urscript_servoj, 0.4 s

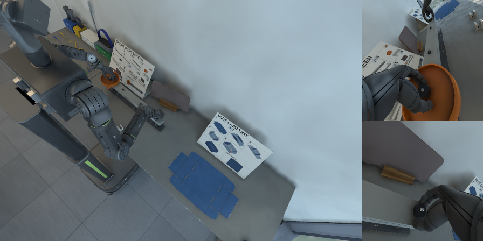R joints -13 20 -15 104 -12 -60 50, 402 -254 135, 0 -1 -100, 92 -38 0, 35, tips 12 16 104, 20 63 106, 6 63 105, -8 33 53, -19 34 48. L joints 20 55 -57 89 83 -32 -47, 409 246 139, -1 1 -100, -52 85 1, 38, tips 10 -13 104, 20 -62 105, 6 -66 105, -8 -33 53, -18 -33 47. Torso joints 938. Base. Camera -65 -666 1251, 44 21 -87, 62 -78 12
servoj([-0.2252, 0.3574, -0.2569, 1.8200, -0.2078, -1.0423, 0.8650]) # right
rq_move(144) # right
set_thumb([0.012, 0.016, 0.104]) # right
set_index([0.020, 0.063, 0.106]) # right
set_middle([0.006, 0.063, 0.105]) # right
set_ring([-0.008, 0.033, 0.053]) # right
set_little([-0.019, 0.034, 0.048]) # right
servoj([0.3435, 0.9627, -1.0003, 1.5601, 1.4423, -0.5598, -0.8259]) # left
rq_move(134) # left
set_thumb([0.010, -0.013, 0.104]) # left
set_index([0.020, -0.062, 0.105]) # left
set_middle([0.006, -0.066, 0.105]) # left
set_ring([-0.008, -0.033, 0.053]) # left
set_little([-0.018, -0.033, 0.047]) # left
set_torso([0.938])
set_base([0.000, 0.000, 0.0000])

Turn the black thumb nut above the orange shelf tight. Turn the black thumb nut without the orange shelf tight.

servoj([-0.2285, 0.3798, -0.2595, 1.8234, -0.1715, -1.0187, 0.8409]) # right
rq_move(148) # right
set_index([0.020, 0.063, 0.105]) # right
set_ring([-0.008, 0.033, 0.055]) # right
set_little([-0.018, 0.033, 0.049]) # right
servoj([-0.1289, 0.6683, -0.4422, 1.7873, 0.2528, -0.7707, 0.4890]) # left
rq_move(235) # left
set_thumb([0.016, -0.051, 0.091]) # left
set_index([0.018, -0.044, 0.101]) # left
set_middle([0.005, -0.048, 0.099]) # left
set_ring([-0.008, -0.034, 0.052]) # left
set_little([-0.017, -0.033, 0.047]) # left
set_base([0.000, 0.000, 0.0004])
